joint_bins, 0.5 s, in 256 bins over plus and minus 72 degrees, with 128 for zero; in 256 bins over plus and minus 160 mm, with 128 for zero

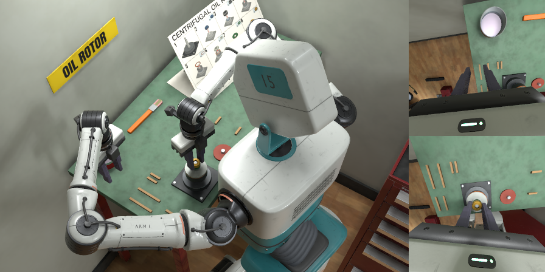R joints 114 0 -97 102 -67 78 -79, 309 74 968, 0 1 -100, -5 -100 0, 29. L joints 124 56 -113 104 109 -91 56, 440 291 1005, 0 0 -100, 21 -98 0, 39. Torso joints 329. Base. Camera -324 577 2276, 43 -37 -82, -69 -72 -4

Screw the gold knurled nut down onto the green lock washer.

131 127 125 128 131 125 157 0 128 128 128 128 128 128 128 77 128 128 128 128
